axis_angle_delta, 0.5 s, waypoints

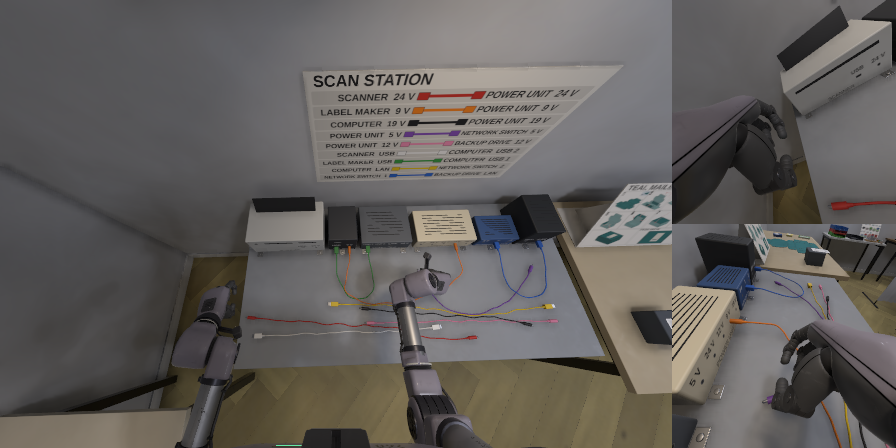R 399 -363 77, 45 -3 -89, -28 -95 -11, 10, tips 16 28 108, 22 63 109, 5 44 74, -11 40 66, -27 38 59. L 293 333 167, 10 2 -99, -98 -19 -10, 13, tips 16 -27 108, 23 -66 109, 5 -43 74, -11 -40 66, -27 -38 59. Base. Head 0 66. Camera 220 0 934, 41 0 -91, 0 -100 0

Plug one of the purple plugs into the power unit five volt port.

right position: -0.2 0.1 0.0; rotation: -0.06 0.29 0.95 32.9; gripper: 1.0; thumb: 0.0 0.0 0.0; index: 0.0 0.0 0.0; middle: 0.0 0.0 0.0; ring: 0.0 0.0 0.0; little: 0.0 0.0 0.0
left position: 0.0 0.0 0.0; gripper: 1.3; thumb: -0.1 0.0 0.0; index: 0.0 0.0 0.0; middle: 0.0 0.0 -0.1; ring: 0.0 0.0 0.0; little: 0.0 0.0 0.0
